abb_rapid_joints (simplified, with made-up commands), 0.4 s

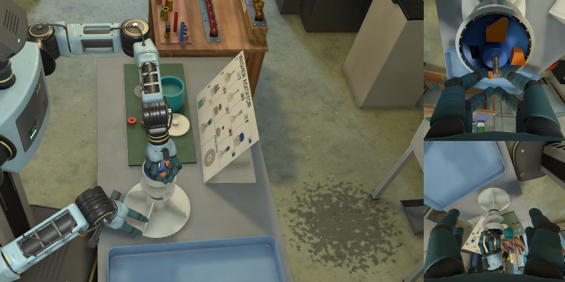R joints 89 80 -73 121 112 -83 -122, 408 -236 341, 11 41 -91, -97 26 0, 112, tips 19 -66 131, 19 66 131, -19 66 131, -19 -66 131. L joints 94 21 -92 95 85 -69 -70, 499 -40 263, 22 -29 -93, 82 57 2, 15, tips 18 15 131, 19 -16 131, -19 -6 128, -19 7 128. Torso joints 748. Base. Camera 589 -855 1516, 2 62 -79, 99 12 12
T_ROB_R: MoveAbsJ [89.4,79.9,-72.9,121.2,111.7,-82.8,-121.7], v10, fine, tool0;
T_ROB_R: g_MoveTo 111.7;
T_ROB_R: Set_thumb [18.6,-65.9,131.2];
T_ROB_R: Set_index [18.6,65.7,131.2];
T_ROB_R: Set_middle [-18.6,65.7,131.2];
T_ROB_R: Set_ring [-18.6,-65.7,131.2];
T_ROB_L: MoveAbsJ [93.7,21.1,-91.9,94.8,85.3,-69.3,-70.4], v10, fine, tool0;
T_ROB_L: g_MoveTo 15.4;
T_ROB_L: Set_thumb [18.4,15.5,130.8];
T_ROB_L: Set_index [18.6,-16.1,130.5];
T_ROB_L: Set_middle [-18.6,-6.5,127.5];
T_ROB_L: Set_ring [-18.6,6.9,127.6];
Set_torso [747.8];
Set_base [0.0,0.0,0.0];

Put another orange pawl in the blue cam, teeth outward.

T_ROB_R: MoveAbsJ [89.4,79.8,-72.9,121.2,111.7,-82.8,-121.7], v10, fine, tool0;
T_ROB_L: MoveAbsJ [93.6,21.1,-92.0,94.8,85.2,-69.3,-70.4], v10, fine, tool0;
T_ROB_L: g_MoveTo 17.6;
T_ROB_L: Set_thumb [18.4,17.6,130.8];
T_ROB_L: Set_index [18.6,-18.3,130.5];
T_ROB_L: Set_middle [-18.6,-8.6,127.6];
T_ROB_L: Set_ring [-18.6,8.9,127.7];
